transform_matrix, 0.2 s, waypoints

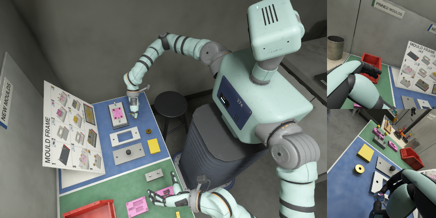R 432 -246 870, -1 -1 -100, 36 93 -1, 9, tips 14 24 91, 15 53 92, 5 37 55. L 438 165 1029, 21 -87 -44, -94 -30 15, 81, tips 13 10 103, 18 -89 104, 3 -89 105. Base. Camera 512 307 1682, -23 -54 -81, -94 34 4
right matrix: -0.934 0.356 -0.009 0.432 0.356 0.934 -0.010 -0.246 0.005 -0.013 -1.000 0.870; gripper: 0.009; thumb: 0.014 0.024 0.091; index: 0.015 0.053 0.092; middle: 0.005 0.037 0.055
left matrix: 0.266 -0.942 0.206 0.438 -0.386 -0.300 -0.872 0.165 0.883 0.152 -0.444 1.029; gripper: 0.081; thumb: 0.013 0.010 0.103; index: 0.018 -0.089 0.104; middle: 0.003 -0.089 0.105
base: 0.000 0.000 0.000

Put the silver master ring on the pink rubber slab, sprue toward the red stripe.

right matrix: -0.738 0.674 -0.004 0.466 0.674 0.738 -0.006 -0.270 -0.001 -0.007 -1.000 0.875; gripper: 0.000; thumb: 0.014 0.027 0.089; index: 0.015 0.050 0.090
left matrix: 0.267 -0.942 0.206 0.438 -0.385 -0.300 -0.873 0.165 0.884 0.153 -0.443 1.029
